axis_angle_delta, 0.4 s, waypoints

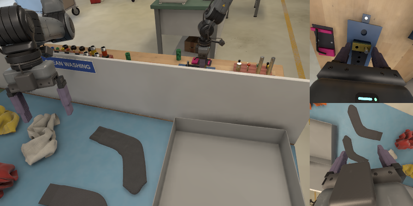R 598 -221 385, 24 0 -97, 0 -100 0, 94. L 30 392 72, 0 0 -100, 88 -48 0, 64. Base. Camera 1017 15 727, -75 6 -66, 16 98 -9

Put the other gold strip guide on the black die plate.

right position: 0.0 0.0 0.0
left position: -2.0 -5.1 3.7; rotation: 0.02 -0.01 1.00 1.8; gripper: 7.2
base: 0.0 0.0 0.0
